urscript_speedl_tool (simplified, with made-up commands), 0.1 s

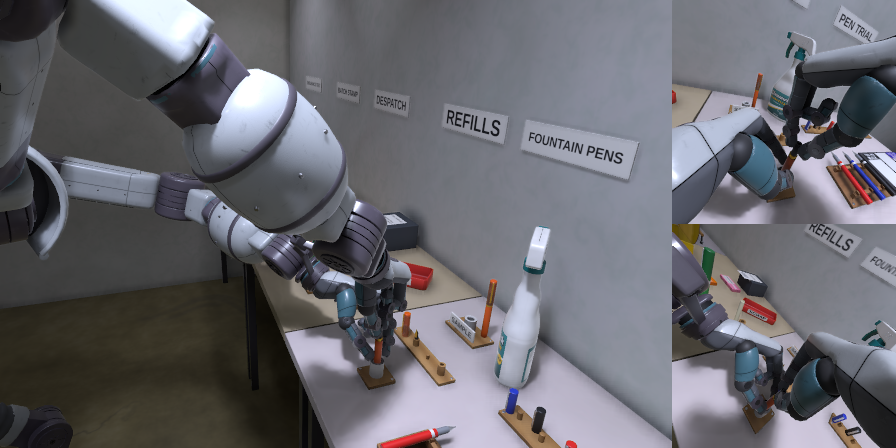R 94 443 662, 4 100 6, 64 -7 77, 0, tips 22 44 153, 25 69 155, 9 56 79. L 89 502 671, 26 64 -72, -94 1 -34, 1, tips 22 -43 152, 24 -73 154, 9 -54 91. Camera 559, 1 36 93, 100 -3 0

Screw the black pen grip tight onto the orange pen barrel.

right: speedl(in_tool([0.000, 0.001, -0.009, 0.00, 0.00, 0.00]), a=5)
right: rq_move(255)
right: set_thumb([0.000, 0.000, 0.000])
right: set_index([0.000, 0.000, 0.000])
right: set_middle([0.000, 0.000, 0.000])
left: speedl(in_tool([0.000, 0.000, 0.000, 0.00, 0.00, 0.00]), a=5)
left: rq_move(241)
left: set_thumb([-0.004, 0.086, 0.026])
left: set_index([-0.014, -0.092, 0.030])
left: set_middle([0.000, 0.000, 0.030])
